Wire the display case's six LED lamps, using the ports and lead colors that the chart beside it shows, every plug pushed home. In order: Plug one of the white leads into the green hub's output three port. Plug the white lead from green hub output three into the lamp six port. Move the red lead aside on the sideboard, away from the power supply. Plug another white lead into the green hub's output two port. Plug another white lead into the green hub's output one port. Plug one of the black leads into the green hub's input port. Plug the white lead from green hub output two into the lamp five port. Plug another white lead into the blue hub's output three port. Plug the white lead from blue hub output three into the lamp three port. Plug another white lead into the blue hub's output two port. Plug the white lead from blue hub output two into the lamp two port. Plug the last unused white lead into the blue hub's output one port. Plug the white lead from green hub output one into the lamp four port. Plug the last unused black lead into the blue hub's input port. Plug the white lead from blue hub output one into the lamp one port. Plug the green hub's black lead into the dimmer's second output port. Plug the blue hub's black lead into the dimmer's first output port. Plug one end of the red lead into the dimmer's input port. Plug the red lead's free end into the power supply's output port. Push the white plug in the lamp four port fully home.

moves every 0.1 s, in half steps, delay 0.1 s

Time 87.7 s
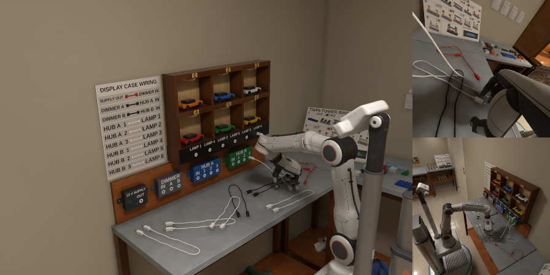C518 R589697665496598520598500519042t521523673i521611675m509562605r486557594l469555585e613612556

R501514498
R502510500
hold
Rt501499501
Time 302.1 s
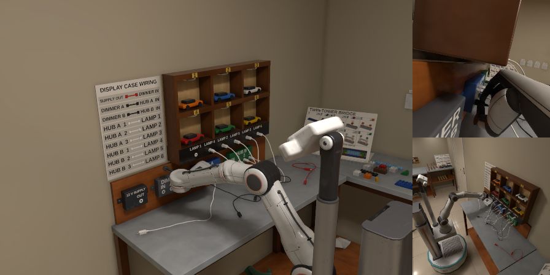C518 R484683657500575566567451556000t524552654i526582657m509564589r485562579l469560572e542625530

R500500500t500498500i500502500
Rt500497500i500502500
Ri499502500
hold
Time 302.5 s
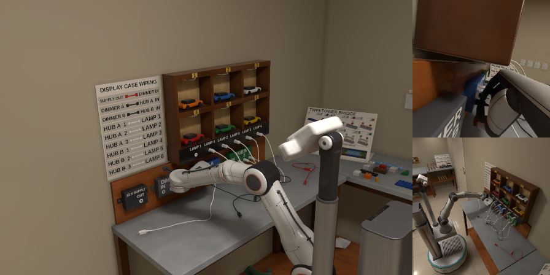C518 R484684657500575566567450556004t524549654i525584657m509564589r485562579l469560572e541625530

Ri500502500m500499502r500499502l500499502
Rm500499508r501499502
R505496495m500497511r501497508l500497507
R513484476m500498511r501498505l501496506
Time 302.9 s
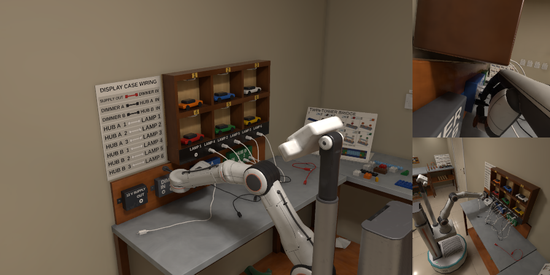C518 R484683657500575566567450556006t524548654i525587657m509562596r486560582l468558575e542625529

R518470454498498500500t500499501m500500508r500498509l502498508
R504466425488486501500m500500503r500499507l502499506
R483472405474474502500m500501503r499499506l501501504
R461486400464464503500l500500502
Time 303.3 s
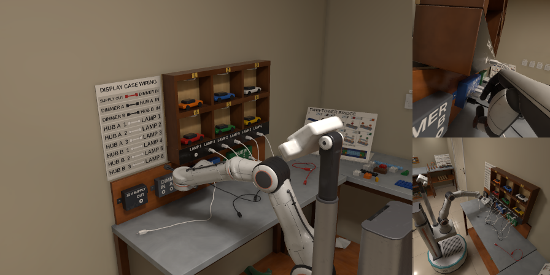C518 R484678641493581559561456567006t524547655i525587657m509561603r486558592l470555583e552617519

R445502402460456504500r500499502l500500501
R435514405460450506500r500500501
R429520406461446510500
R428524411466446511500
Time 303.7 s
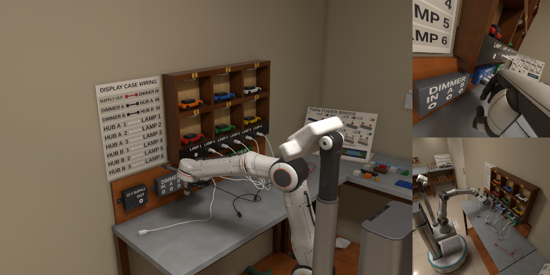C518 R469682619475592529533480592007t524547655i525587657m509562605r486557594l470555584e562612510

R427524413470446512500
R425526414475446515500
R425530412479448515500
R427530415485450516500
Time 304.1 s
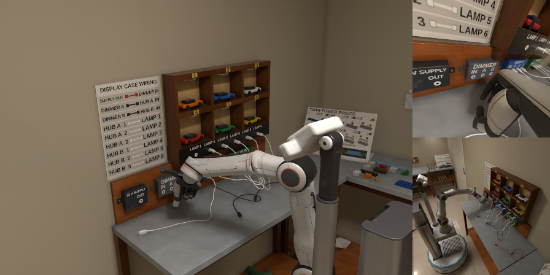C518 R452688598463593499495499600007t524546655i525587657m509562605r486557594l470555584e566611507

R431530420490454517500
R440526431494464516500
R449520443496470516500
R462516456497478513500
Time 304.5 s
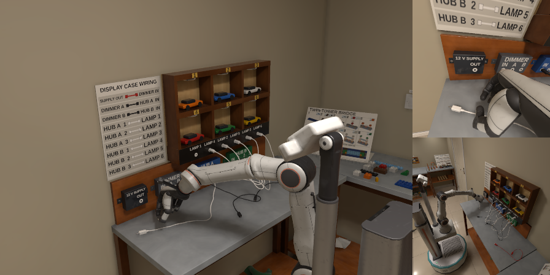C518 R438694581456588484467501594007t524546655i525587657m509562605r486557594l470555584e564611507

R477510473500488508500
R490504486499494504500
hold
R502500500
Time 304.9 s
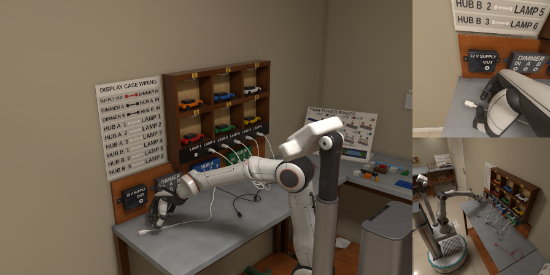C518 R435695577455587481461500592007t524546655i525587657m509562605r486557594l470555584e564611508

hold
R498500499
R486510495
R473520490
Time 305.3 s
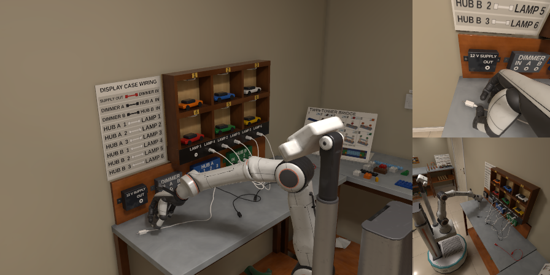C518 R433696577454587480461500592007t524546655i525587657m509562605r486557594l470555584e563612508

R466526488500498502500
R468524487
R477522491
R488518495
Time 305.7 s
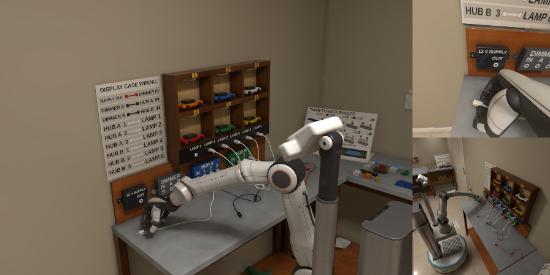C518 R426702574454587480460500592007t524546655i525587657m509562605r486557594l470555584e557613510

R498514499
R502508500
R502504500
hold
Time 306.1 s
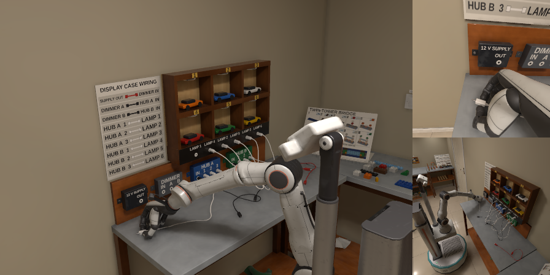C518 R425704574454586480460500592006t524547655i525587657m509562605r486557594l470555584e556614511

hold
Rt500505500i500495500
R502502500
R502500500i500495500
Rt500503500i501495500
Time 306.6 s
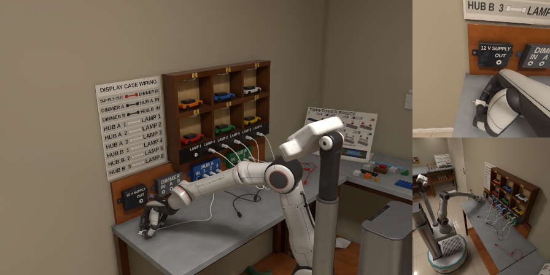C518 R425704574454586480461500592001t525551655i525583657m509562605r486557594l470555584e556614511

Rt500500499i501498499
Rt500504497i501494497m500500497r500500497l501501497
Rt501508495i502491494m500499495r500500496l501501496
Rt501506497i501494496r500500496
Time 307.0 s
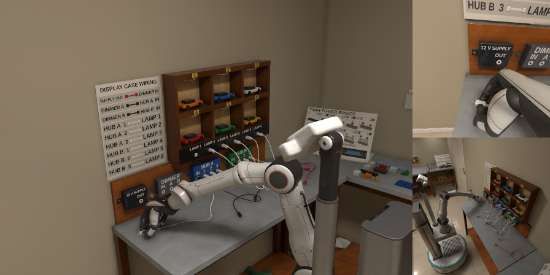C518 R425705574454586480461500592000t525551654i526581656m509562602r486557591l470556582e556614511

Rt500504499i500496499m500500495r500500496l501501496
R502498501m500500495r500500496
Rr500501496l501501497
Ri501496498m500500496r500501496l500501497
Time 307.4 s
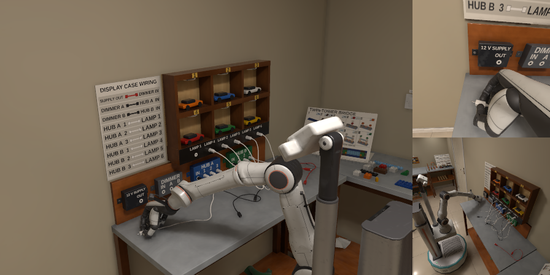C518 R425704574454586480461500592000t525551654i526581657m509561596r486557587l470557578e556614511

Rm500500496r500501496l500501497
R504486499t501508497i502492496m500500496r500501496l500501497
R504460499t501507498i501494497m500501497r500501497l500501497
R517434510500506498500t501508497i501493496m500501497r499501497
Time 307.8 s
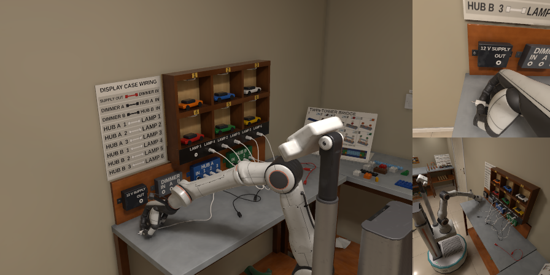C518 R425701574454586480461500592000t525552654i526581656m509562592r486559582l470559574e557613510

R545424524497516495500t501509496i501491495m500502498r499502498
R569424537496526493500t501511495i502489494
R583424545496532493500t502512494i503488493m500501499r500502499l500500499
R590430548498536490500t502514493i503486492
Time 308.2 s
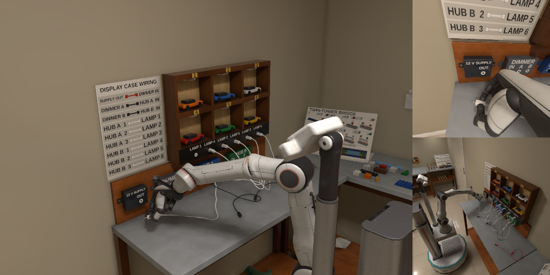C518 R438685581454588486478504597000t525552654i526581656m509564590r486560580l469559573e566611506

R595434551501540489500t502515492i503485491r500501499
R593438551504542491500t502515493
R593442551506542490500t502516493i502484492
R593444551508544490500
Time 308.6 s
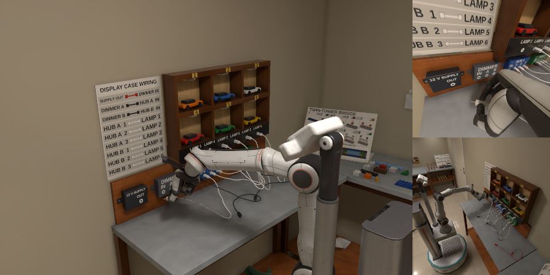C518 R459672594457590501509503600000t525552654i526581656m509564589r486561579l469559572e574610501

R593446551510546491500
R592446554513546493500
R590448556515548494500
R585448559517550494500
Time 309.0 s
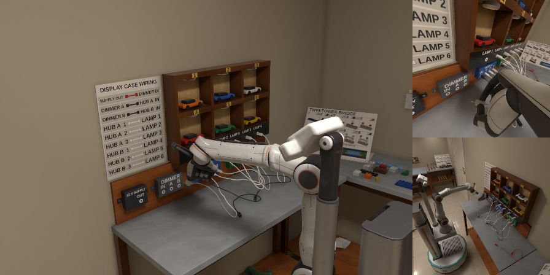C518 R479660607464590523542494590000t525552654i526580657m509564589r486561579l469559572e577609500

R582448564517550494500
R567452572519550495500
R547458583519548495500
R517470584516536496500
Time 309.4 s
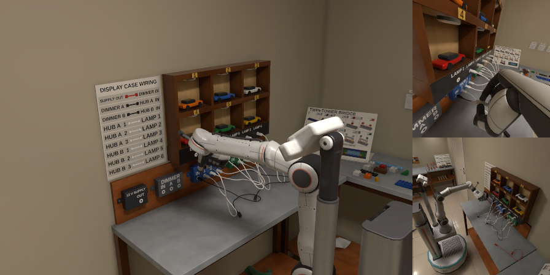C518 R494649623478586545571483568000t525552654i526580657m509564589r486561579l469559572e569610506

R485486574509520496500
R468496555
R468500537
R479500522
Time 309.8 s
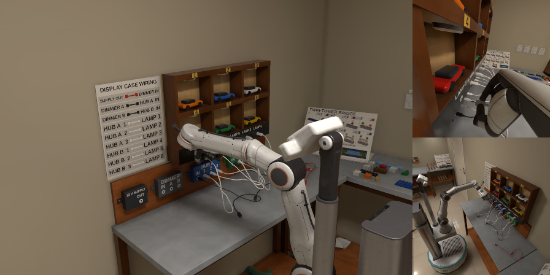C518 R489647637484585550577479561000t525552654i526580657m509564589r486561579l469559572e557614516

R492500508502498501500
Rt502515493i503486492
Rt502512494i502488493
Rt502508496i502492495m500501499r499501499l500501499
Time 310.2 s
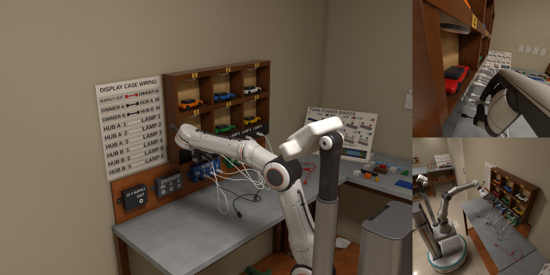C518 R488647637483585550576479561000t525552654i526580657m509564589r486561579l469559572e556615517

Rt501507497i501493496
Rl501500500
hold
hold
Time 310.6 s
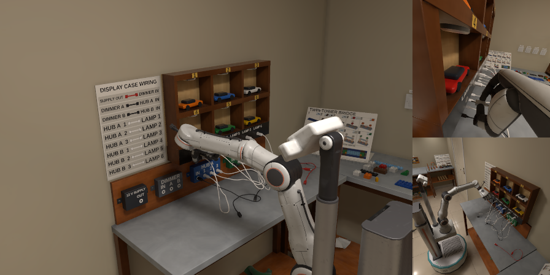C518 R488648637483585550576479561000t525552654i526581657m509565588r485562579l469560572e556615517

hold
R497496505498502500500
R492496510
R492498510
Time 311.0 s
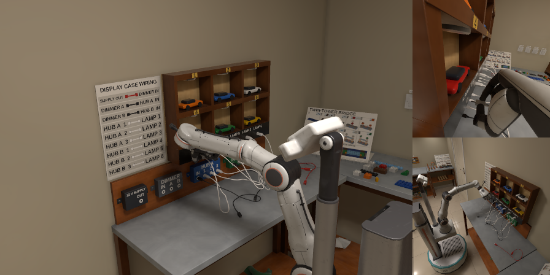C518 R487647639483585550577480561000t525552654i526581657m509565588r485562579l469560572e555616518

R496498507m500499501
R497496505
R497496505
R497498505
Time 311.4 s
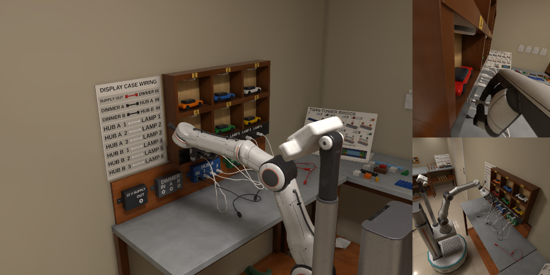C518 R486647640483585550577480561000t525552654i526581657m509564589r485562579l469560572e553617520

R497500505
hold
Rt501508497i501492496
Rt502509496i502490495
Rt502511495i502488494
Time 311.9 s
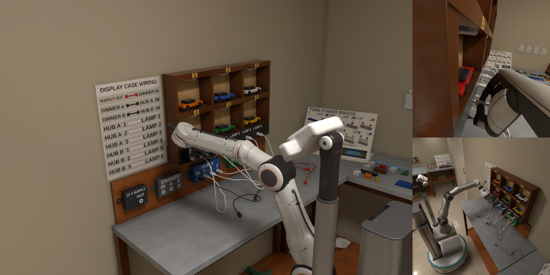C518 R485647641483585550577480561000t525552654i526581656m509564589r485562579l469560572e552617520

R500498500t502514494i503486493
R499498502t502515493i503485492
R495500505t502516492i503484491
R493500506
R493500506t503516493
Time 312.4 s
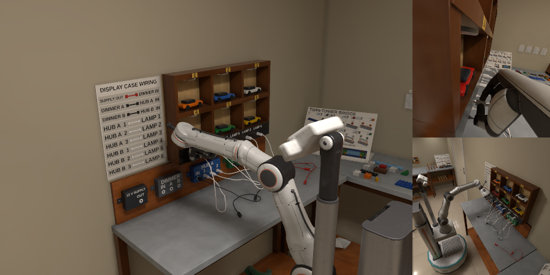C518 R484647642483585550577480561000t524552654i526581657m509564589r485562579l469560572e551617521

R493500506
R494500508
hold
R495502505
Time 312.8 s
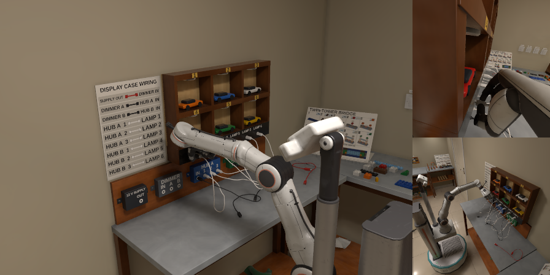C518 R484647642483585550577480560000t524552654i526581657m509564589r485562579l469560572e551618522

hold
R495500503500500498500
hold
hold
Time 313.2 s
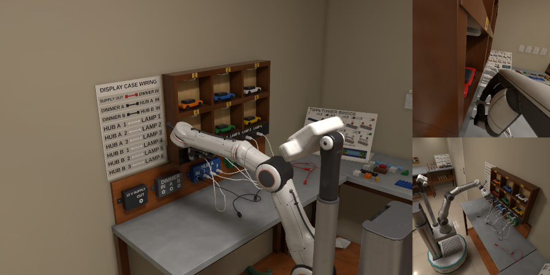C518 R484647642484585550577480560000t524552654i526581657m509564589r485562579l469560572e550618522

hold
hold
R494502508
R490504511
R490504511
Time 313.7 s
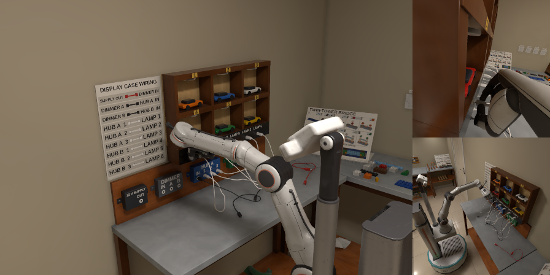C518 R483647643484585550577480560000t523552654i526581657m509564589r485562579l469560572e550619523

R490504511
hold
hold
hold
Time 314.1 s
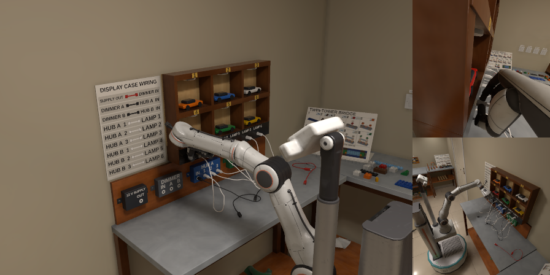C518 R483647643483585550577480560000t522552654i526581657m509564589r485562579l469560572e549619523

R497502503t502508497i502491496
R500502500t500499500i500499500l500500501
R502502500i500501500l500500501
Rt500498500i500502500l501500500
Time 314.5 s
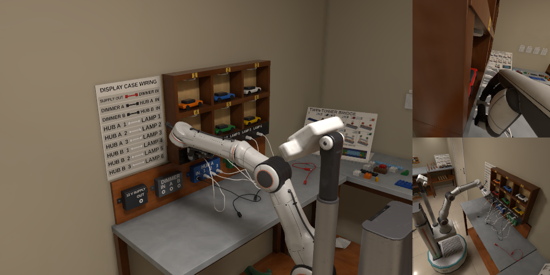C518 R483647643483585550577479560000t522552654i526582657m509564589r485562579l468560572e549619523

Rt500498500i500502500l501500500
Rt500497500i499503500
Rt500497500i499503500
Rt500498500m500500501r500500501
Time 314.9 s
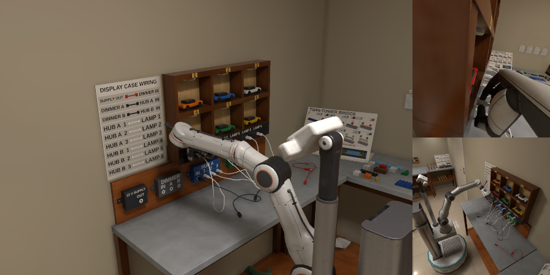C518 R483648643484585550577479561004t522549654i525585657m509564589r485562579l468560572e549619523

Rt501499500m500499507r500500504l500500504
Rt502499501m500497510r500498506l501498505
R503496495m500498511r501496510l501497508
R514482480m499500508r500498505l501498505
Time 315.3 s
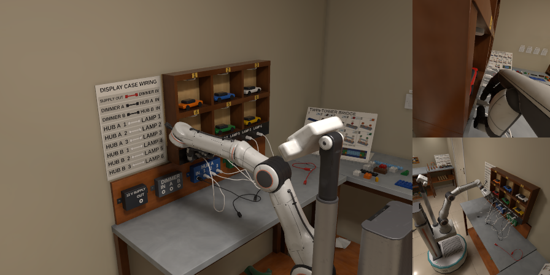C518 R483648643484585550577479561006t523547654i525586657m509561597r485560584l469558576e549619523

R532466461r500500503
R563458445498506509500m500500503r500500503l501500502
R588464441494512518500m500500503r500500503l501500502
R608486446493518522500r500500503l500500502
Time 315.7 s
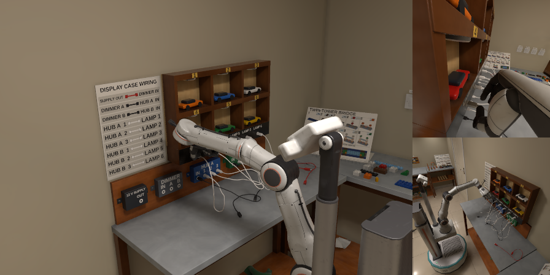C518 R492641634481585550579483558006t524547655i525587657m509561603r486558590l469557581e561613513

R613514458493524520500r500499502l500500502
R611548475492528516500r500499502
R602572489492530510500
R593592502495532505500r500499501l501499501
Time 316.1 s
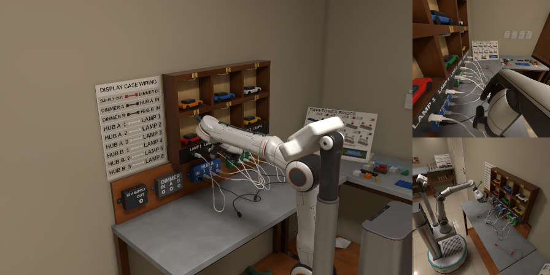C518 R515647627477583550590498545006t524547655i525587657m509561605r486558593l469557583e575610503

R584600508496532501500
R575602512498532499500l501499501
R569604514498530499500
R568604516500528498500
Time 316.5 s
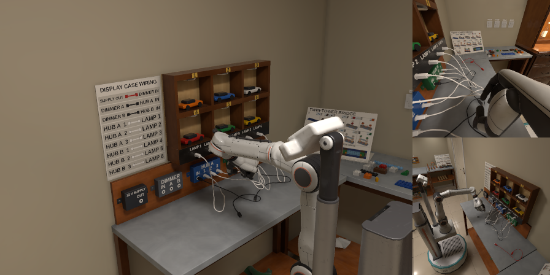C518 R533669629486584553597502523006t524547655i525587657m509561605r486557594l470555584e575610504

R564598515500526498500
R555588513499522496500
R546574511499516496500
R535554508500512498500
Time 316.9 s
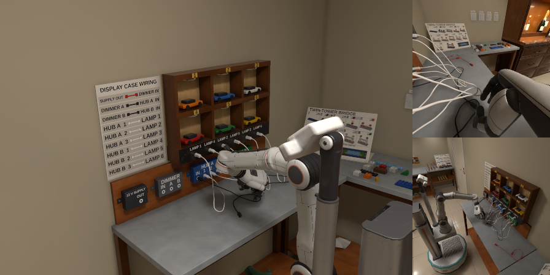C518 R546689633496584554600501506006t524547655i525587657m509561605r486557594l470555584e571611510

R523536502500510500500
R511516501
hold
hold
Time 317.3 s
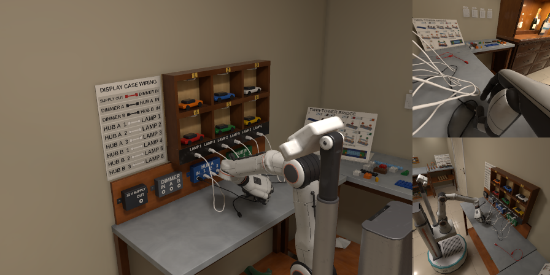C518 R550696634499584554600501501006t524547655i525587657m509561605r486557594l470555584e570611512

hold
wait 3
R500498498
hold
hold
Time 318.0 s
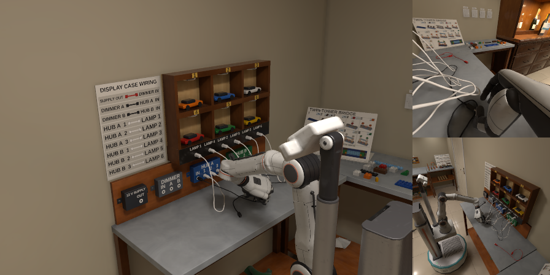C518 R550696633499584554600500501006t524547655i525587657m509561605r486557594l470555584e570611512

hold
R499510515
R497522530502498500500
R497528536
R496524532500496500500
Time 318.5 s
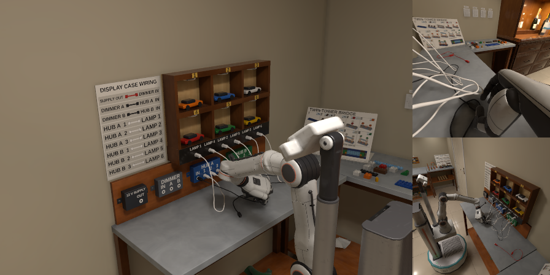C518 R550699638499584555600500502006t524547655i525587657m509561605r486557594l470555584e568612517

R497522521
R499520513
R501516504502500500500
R502510500
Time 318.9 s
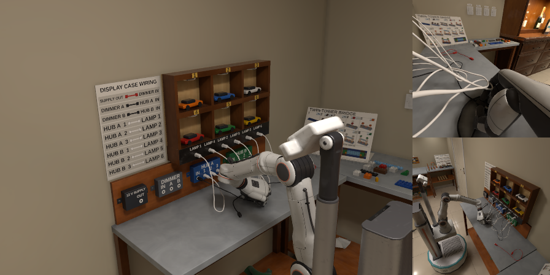C518 R549704642498584554600500503006t524547655i525587657m509561605r486557594l470555584e566614521

hold
hold
hold
hold
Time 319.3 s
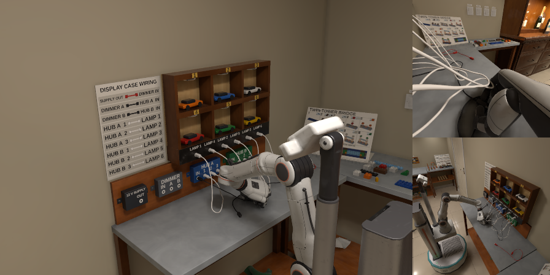C518 R549704642499584555600500503006t524547655i525587657m509561605r486557594l470555584e566614521

hold
hold
Ri500500499
hold
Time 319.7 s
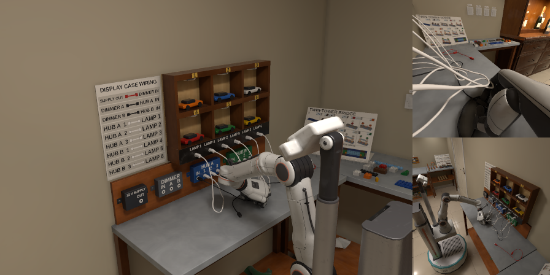C518 R549704642499584555600500503006t524547655i525587657m509561605r486557594l470555584e566614521

Rt501500500
hold
Ri500500501
Rt500501500i500499501
Rt499505500i500496501
hold
R500500500i500495500
